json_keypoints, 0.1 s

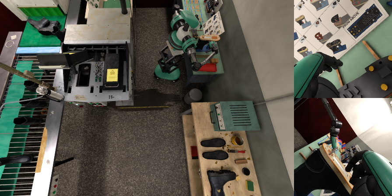R 375 -223 1071, 34 43 -83, 7 87 48, 34, tips 15 13 110, 15 80 111, 6 44 74, -10 40 66, -21 39 60. L 498 245 903, 2 8 -100, -95 32 0, 96, tips 15 12 123, 21 -105 125, 4 -106 125, -12 -107 121, -28 -104 102. Base. Camera -873 -1035 2448, 10 25 -96, 94 -33 1
{"right": {"points": [333.7, -275.0, 1171.5, 372.8, -246.9, 1058.3, 376.7, -199.6, 1084.3], "thumb": [14.7, 12.9, 109.9], "index": [15.1, 80.3, 110.7], "middle": [6.2, 43.6, 73.9], "ring": [-9.7, 40.2, 66.2], "little": [-21.1, 39.4, 59.7]}, "left": {"points": [495.5, 235.4, 1022.2, 443.4, 263.5, 902.8, 553.4, 227.0, 902.4], "thumb": [15.4, 12.4, 122.9], "index": [20.8, -104.7, 124.6], "middle": [3.9, -106.3, 125.3], "ring": [-12.3, -107.0, 121.3], "little": [-28.0, -104.1, 101.7]}, "base": [0.0, 0.0, 0.000]}

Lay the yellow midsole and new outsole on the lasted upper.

{"right": {"points": [303.7, -280.6, 1161.2, 349.3, -245.5, 1052.4, 350.5, -199.4, 1081.4], "thumb": [14.8, 12.9, 109.8], "index": [15.1, 80.9, 110.7], "middle": [6.3, 43.2, 73.7], "ring": [-9.8, 40.1, 65.9], "little": [-20.8, 39.4, 59.8]}, "left": {"points": [497.9, 234.3, 993.9, 445.1, 261.2, 874.5, 556.0, 227.2, 874.1], "thumb": [15.5, 12.6, 123.3], "index": [20.5, -105.5, 124.3], "middle": [4.4, -106.1, 125.0]}, "base": [0.1, 0.0, 0.000]}
